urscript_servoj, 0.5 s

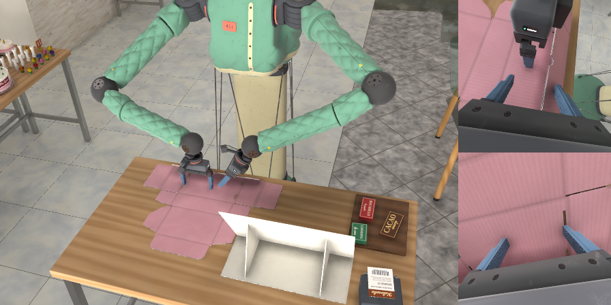R joints 57 35 -88 107 58 -82 74, 633 -57 15, 0 0 -100, 0 -100 0, 110. L joints 77 45 -115 114 74 -29 -20, 611 58 56, 5 -58 -81, -100 -1 -6, 81. Torso joints 797. Base. Camera 2029 634 1346, -74 -29 -61, -32 95 -6
servoj([0.9881, 0.6095, -1.5288, 1.8722, 1.0152, -1.4342, 1.2929]) # right
rq_move(1) # right
servoj([1.3467, 0.7870, -2.0034, 1.9980, 1.2948, -0.5070, -0.3446]) # left
rq_move(68) # left
set_torso([0.797])
set_base([0.000, 0.000, 0.0000])

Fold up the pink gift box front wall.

servoj([0.9808, 0.6101, -1.5349, 1.8651, 1.0101, -1.4245, 1.2854]) # right
rq_move(0) # right
servoj([1.3685, 0.8036, -2.0033, 2.0983, 1.1531, -0.6037, -0.1828]) # left
rq_move(70) # left
set_torso([0.795])
set_base([0.000, 0.000, -0.0005])
